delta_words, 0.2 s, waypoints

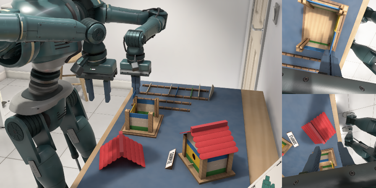R -129 431 865, 2 100 9, -97 0 23, 40. L -23 536 1127, 0 100 0, -97 0 23, 1. Base. Camera 1513, 0 44 90, 100 1 0

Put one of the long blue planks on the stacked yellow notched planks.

R left 2 up 1 near 5 tipaway 0 L left 15 down 5 near 31 tipaway 0 close 1 B500500500
